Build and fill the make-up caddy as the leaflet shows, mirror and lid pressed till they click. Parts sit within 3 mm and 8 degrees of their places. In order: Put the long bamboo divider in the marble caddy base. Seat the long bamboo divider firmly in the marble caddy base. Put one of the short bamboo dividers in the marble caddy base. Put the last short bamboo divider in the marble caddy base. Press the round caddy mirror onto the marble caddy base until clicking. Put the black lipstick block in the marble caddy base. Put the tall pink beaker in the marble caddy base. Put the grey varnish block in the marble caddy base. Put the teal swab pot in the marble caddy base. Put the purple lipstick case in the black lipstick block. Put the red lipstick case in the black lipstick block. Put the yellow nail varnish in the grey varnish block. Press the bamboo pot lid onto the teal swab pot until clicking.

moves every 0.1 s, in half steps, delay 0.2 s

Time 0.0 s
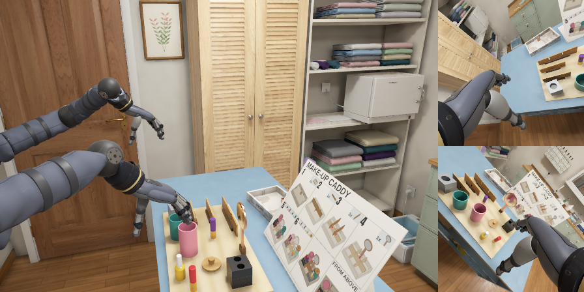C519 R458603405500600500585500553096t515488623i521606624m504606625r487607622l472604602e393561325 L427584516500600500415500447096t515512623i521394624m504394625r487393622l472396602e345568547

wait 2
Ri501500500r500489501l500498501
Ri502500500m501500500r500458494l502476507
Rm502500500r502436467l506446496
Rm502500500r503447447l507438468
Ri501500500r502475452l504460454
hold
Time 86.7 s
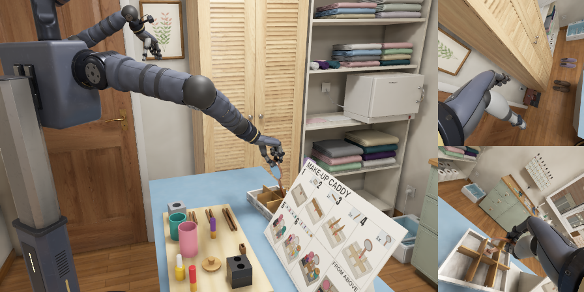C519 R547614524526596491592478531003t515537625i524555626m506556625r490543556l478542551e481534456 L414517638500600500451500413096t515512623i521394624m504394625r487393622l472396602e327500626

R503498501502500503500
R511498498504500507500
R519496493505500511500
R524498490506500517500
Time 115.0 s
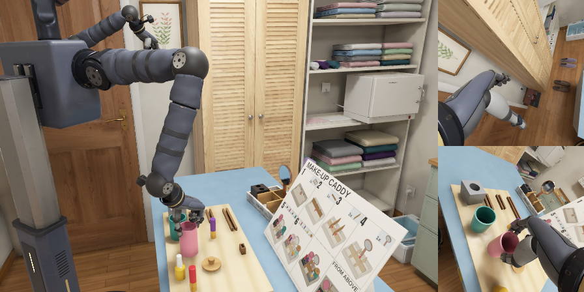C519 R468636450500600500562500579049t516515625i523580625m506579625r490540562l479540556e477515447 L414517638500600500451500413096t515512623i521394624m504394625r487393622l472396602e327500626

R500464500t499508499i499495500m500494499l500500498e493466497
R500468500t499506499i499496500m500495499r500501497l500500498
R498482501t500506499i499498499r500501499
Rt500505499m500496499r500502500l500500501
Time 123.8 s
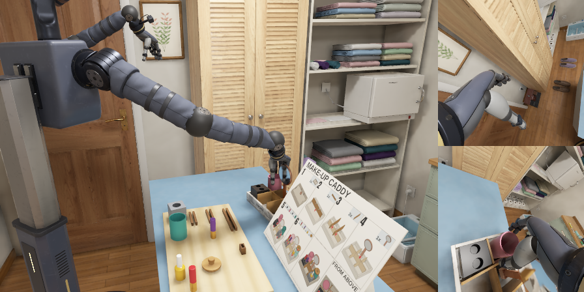C519 R551636537500600501540499592072t515503625i524590626m506590626r490541562l479540555e478560480 L414517638500600500451500413096t515512623i521394624m504394625r487393622l472396602e327500626

Rr500500502
Rl500500501
Rl500500501
R500488500
R500468500
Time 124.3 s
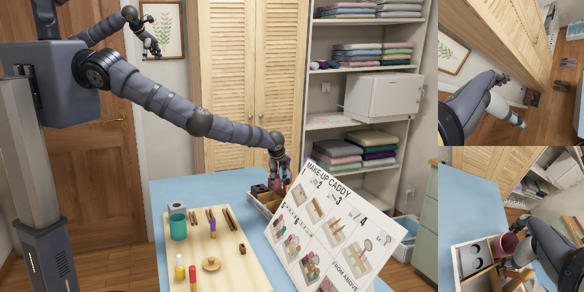C519 R551636537500600501540499592072t515503625i523590626m506590626r490540566l478540558e478560480 L414517638500600500451500413096t515512623i521394624m504394625r487393622l472396602e327500626

R482462504t500498500i500502500m500502500
R445476518500498500500l501499501
R411496523500496500500
R387512519500494500500
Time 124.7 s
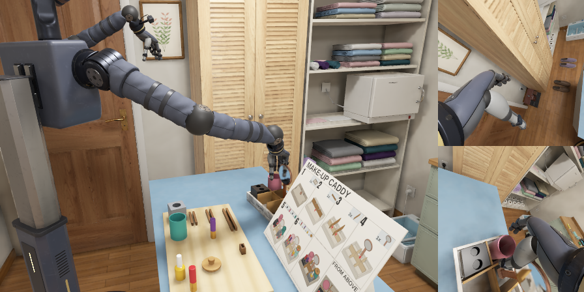C519 R546630538500600501540499592074t515502625i523592626m506592626r490541566l478539559e478556471 L414517638500600500451500413096t515512623i521394624m504394625r487393622l472396602e327500626

R375518503500490500500
R372516481501484502500
R377508462501476502500
R386504454501468502500
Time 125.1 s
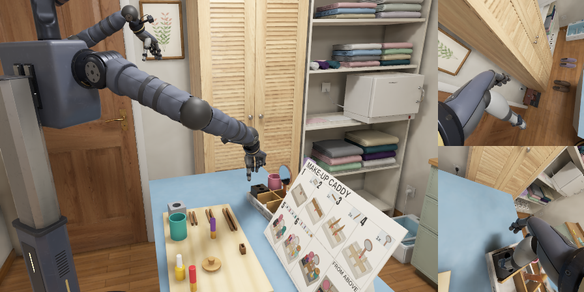C519 R524632539501600501534499594075t515502625i523592626m506592626r490541566l479539560e477549459 L414517638500600500451500413096t515512623i521394624m504394625r487393622l472396602e327500626

R400502454499466503500
R434500466498476501500
R464500480500486500500
R478500488500490500500
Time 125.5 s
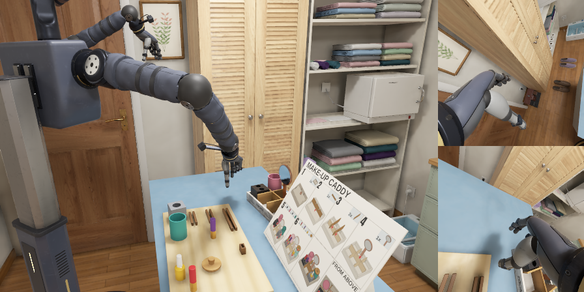C519 R500633529500600500513500599075t515502625i523592626m506592626r490541566l479539560e478532451 L414517637500600500451500413096t515512623i521394624m504394625r487393622l472396602e327500626

R477500486500492500500
R477498486500492500500
R471500488499490503500
R473500486501492502500e490506480
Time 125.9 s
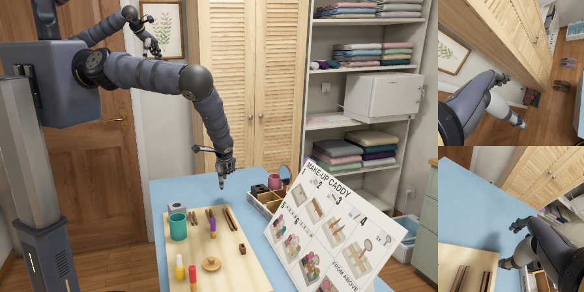C519 R495633526501600501506499600075t515502625i523592626m506592626r490541566l479539560e479527451 L414517638500600500451500413096t515512623i521394624m504394625r487393622l472396602e327500626

R475500483500492500500e481514470
R470500479500490500500e474518462
R445498466500484500500e448534436
R419498449500478500500e419546412
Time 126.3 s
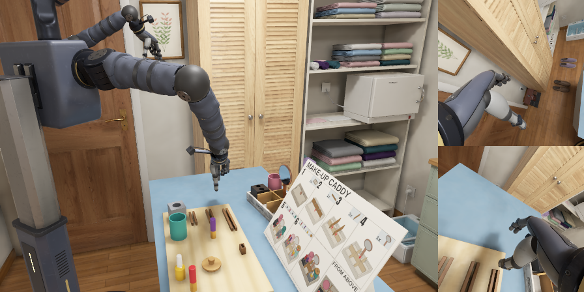C519 R489633523500600501499499600075t515502625i523592626m506592626r490541566l479539560e477527448 L414517638500600500451500413096t515512623i521394624m504394625r487393622l472396602e327500626

R403498436499472498500e393556404
R391498432497468499500e373560410
R393498435498468501500e364560427
R404500445501470502500e370552447
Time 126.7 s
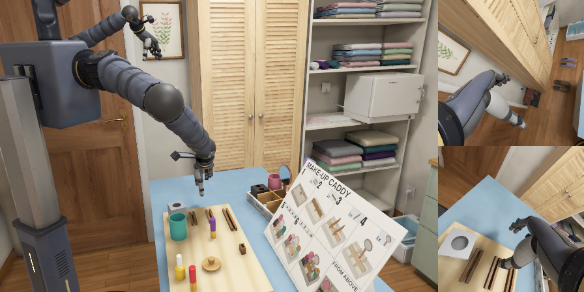C519 R471633511501600500481500598075t515502625i523592626m506592626r490541566l479539560e461536431 L414517638500600500451500413096t515512623i521394624m504394625r487393622l472396602e327500626

R430510459501478502500e396544471
R460522478498488501500e434542492
R483522492498494501500e468530501
R494512499
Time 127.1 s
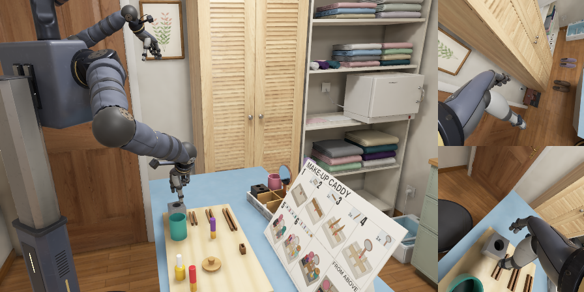C519 R453634500501600500463500593075t515502625i523592626m506592626r490541566l479539560e434547418 L413517637500600500451500413096t515512623i521394624m504394625r487393622l472396602e327500626

hold
R500500500
hold
hold
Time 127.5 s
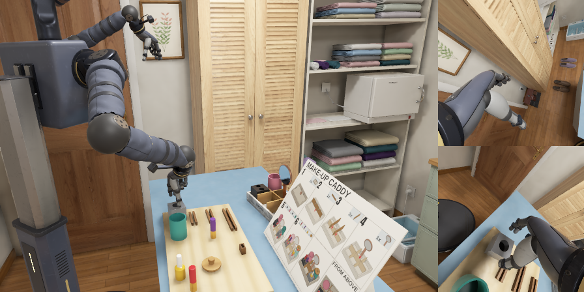C519 R452636499500600500462500592075t515502625i523592626m506592626r490541566l479539560e430551418 L414517638500600500451500413096t515512623i521394624m504394625r487393622l472396602e327500626

hold
hold
R500514500e484522505
R500528500t500503500i500498500m500496500e474540511
R500532500t500511500i500490500m500489500e481534512
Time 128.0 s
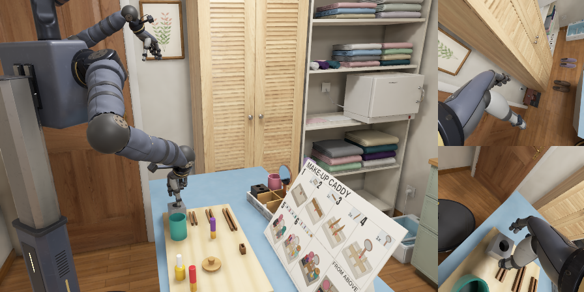C519 R452636499500600500462500592075t515502625i523592626m506592626r490541566l479539560e430551418 L414517638500600500451500413096t515512623i521394624m504394625r487393622l472396602e327500626

R500526500m500488500
R500516500t500510500i500490500m500495500
Rt500502500i500496500m500496500
Rt500498500i500501500m500499500
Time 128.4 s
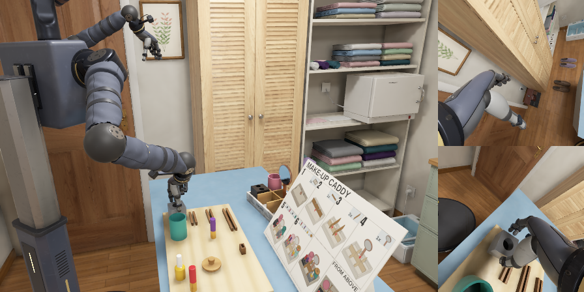C519 R452643499500600500462500592057t515511625i523583626m506582626r490541566l479539560e426558421 L414517638500600500451500413096t515512623i521394624m504394625r487393622l472396602e327500626

Rt501518498i499492499m500489498r500500499l500501499
Rt503538490i499481497m500480494r500500497l500500497
Rt505551481i498474494m499474490l501500497
Rt504543486i499478496m499477493r500500497l501500497
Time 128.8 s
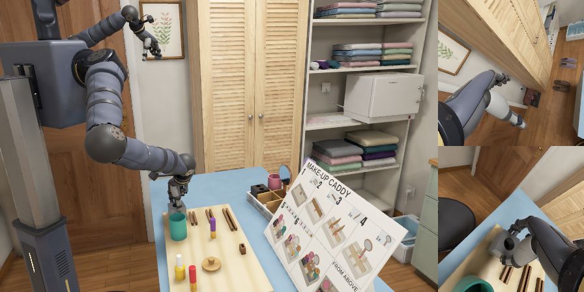C519 R452643499500600500462500592054t515512625i523581626m506581626r490541566l479539560e426558421 L414517638500600500451500413096t515512623i521394624m504394625r487393622l472396602e327500626

Rt502538489i498479496m499478494r500500497l501501497
R498496501t501529493i499484498m500482496
R498484501t500521496i499488498m500487497r500500497l500500498e487504499
R500470500t500512498i500493499m500491498r500500497l500500498e473508498
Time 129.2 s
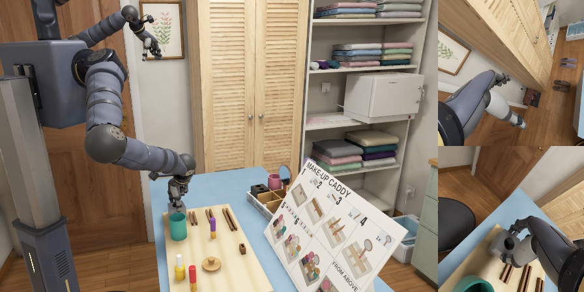C519 R452643499500600500462500592051t516514625i523580625m506580625r490540561l479540555e426557421 L414517638500600500451500413096t515512623i521394624m504394625r487393622l472396602e327500626

R500464500t500509499i500495500m500493499l500500498e467512500
R500468500t500508499i500496500m500494499r500501497l500501498e471512502
R500482500t500506500i500498500m500495499r499501499e482510502
R500494500t500508499i500497499r499502500l500501500
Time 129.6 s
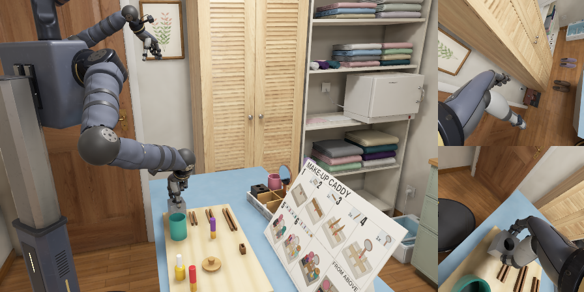C519 R452638499500600500462500592052t515512624i523580625m506579625r491540559l479540553e421559420 L414517638500600500451500413096t515512623i521394624m504394625r487393622l472396602e327500626

Rt500513499i500495500m500493499r499501500
Rt501519498i500493499m500491498r500501499l500501500
Rt501522497i499491499m500489498l500501499
Rt501520497r500501498
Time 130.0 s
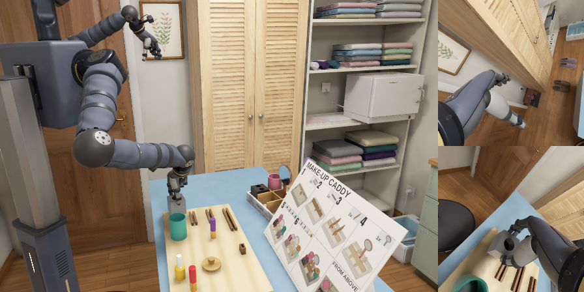C519 R452636499500600500462500593053t515512624i524580625m506579626r490542558l479541552e419560420 L414517638500600500451500413096t515512623i521394624m504394625r487393622l472396602e327500626

R500496500t501518498i499492499m500490498
R509484499500504500500t501516498i500493499e488508503
R523470500500508500500t501515498m499491498e478520509
R554470497500520500500t501514498i500494499m499492498e476538522
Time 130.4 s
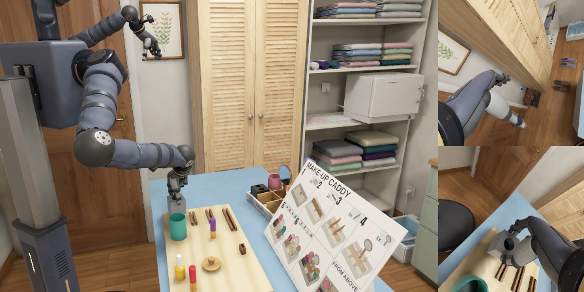C519 R452635499500600500462500593052t515512624i523579625m507579626r490543556l478542551e419560420 L414517638500600500451500413096t515512623i521394624m504394625r487393622l472396602e327500626

R585478492500532500500e497538525
R605484491500534500500t501513499i499495500
R614484494500532500500t501514499
R607486497500538500500
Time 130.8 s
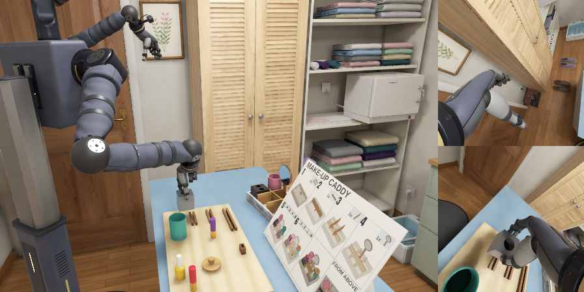C519 R463630498500600500476500597052t515512624i524579625m506579625r490543556l478542551e416566424 L414517638500600500451500413096t515512623i521394624m504394625r487393622l472396602e327500626

R591488498499544498500t500516498i500494499
R583488497499550498500
R586486498501554497500
R593488498501556497500
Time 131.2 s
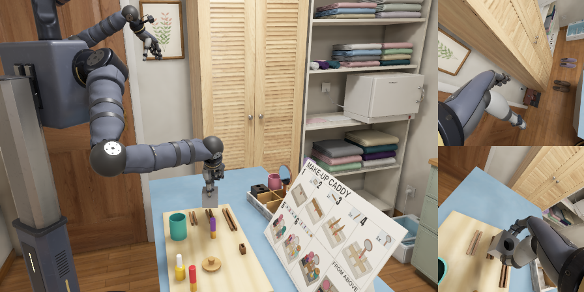C519 R489627497499600500509500600052t516512624i523579625m506579625r490543556l478542551e426570429 L414517638500600500451500413096t515512623i521394624m504394625r487393622l472396602e327500626

R600488498499556498500
R608488499499556498500
R610488499499558498500
R612486498499558498500e549528556
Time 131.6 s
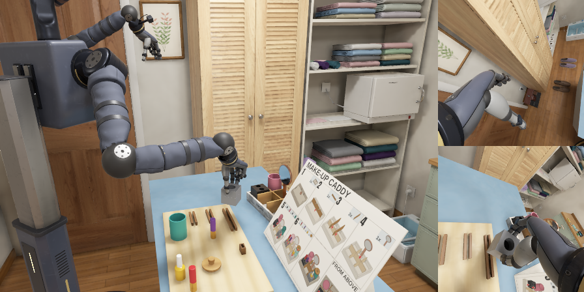C519 R510624497500600500549500587052t515512624i524580625m506579625r490543556l478542551e434574436 L414517638500600500451500413096t515512623i521394624m504394625r487393622l472396602e327500626

R610486499500556496500e546546585
R603488499498552497500e543552605
R594492500499548498500e543542610
R571506500499536498500e533528590
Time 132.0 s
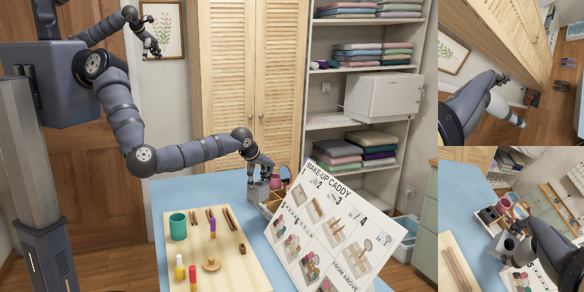C519 R534622497500600500581499559052t515512624i524580625m506579625r490543556l478542551e444582453 L414517637500600500451500413096t515512623i521394624m504394625r487393622l472396602e327500626

R543524501497524499500e520514558
R521532499
R506532499499504498500
R500520500
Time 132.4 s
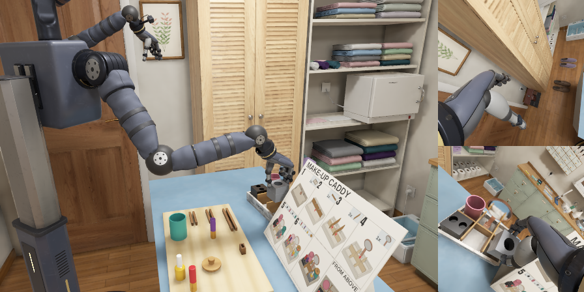C519 R547623497500600500592500539052t515512624i524580625m506579625r490543556l478542551e449586465 L414517638500600500451500413096t515512623i521394624m504394625r487393622l472396602e327500626

hold
hold
hold
hold
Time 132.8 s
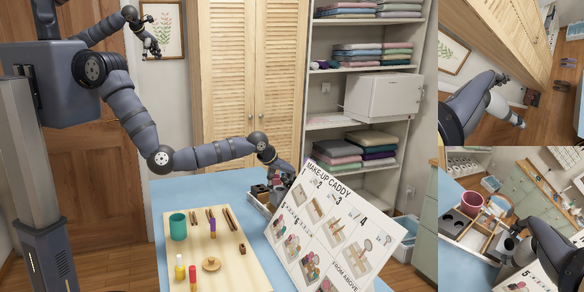C519 R548628497501600500593500537052t515512624i524580625m506579625r490543556l478542551e449586467 L414517637500600500451500413096t515512623i521394624m504394625r487393622l472396602e327500626

R499500498
hold
hold
hold
